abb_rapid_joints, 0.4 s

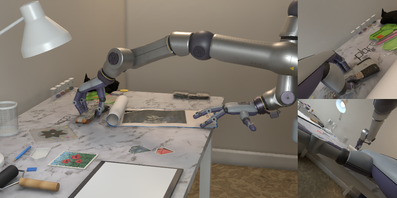R joints -67 79 113 31 -63 -11, 334 278 715, 35 32 -88, 66 59 47, 106, tips 134 1 35, 30 126 133, 6 158 122, -21 151 116. L joints 19 70 37 -32 28 22, 750 515 758, 8 -3 -100, -91 -42 -6, 36, tips 17 -24 137, 25 -76 138, 6 -75 138, -14 -75 134. Camera -645 1591 1284, 69 -68 -26, -70 -71 0
T_ROB_R: MoveAbsJ [-67.5,78.5,113.1,31.3,-62.6,-10.8], vmax, fine, tool0;
T_ROB_R: g_MoveTo 105.6;
T_ROB_R: Set_thumb [134.1,1.0,34.9];
T_ROB_R: Set_index [29.5,125.6,132.8];
T_ROB_R: Set_middle [5.5,158.0,122.4];
T_ROB_R: Set_ring [-21.1,150.6,116.3];
T_ROB_L: MoveAbsJ [19.0,69.9,36.5,-32.2,28.3,22.0], vmax, fine, tool0;
T_ROB_L: g_MoveTo 35.6;
T_ROB_L: Set_thumb [16.8,-23.5,137.0];
T_ROB_L: Set_index [24.7,-75.8,138.4];
T_ROB_L: Set_middle [5.5,-75.4,138.0];
T_ROB_L: Set_ring [-14.0,-75.4,133.8];

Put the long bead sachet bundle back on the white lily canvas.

T_ROB_R: MoveAbsJ [-67.2,78.6,112.8,31.5,-60.8,-11.6], vmax, fine, tool0;
T_ROB_R: Set_thumb [134.1,1.0,34.8];
T_ROB_R: Set_index [28.4,114.7,137.3];
T_ROB_R: Set_ring [-20.9,150.5,116.3];
T_ROB_L: MoveAbsJ [19.0,69.9,36.4,-32.2,28.3,22.0], vmax, fine, tool0;
T_ROB_L: g_MoveTo 19.8;
T_ROB_L: Set_thumb [17.0,-35.0,134.7];
T_ROB_L: Set_index [23.5,-66.1,136.4];
T_ROB_L: Set_middle [5.5,-69.4,136.6];
T_ROB_L: Set_ring [-12.8,-66.5,133.9];
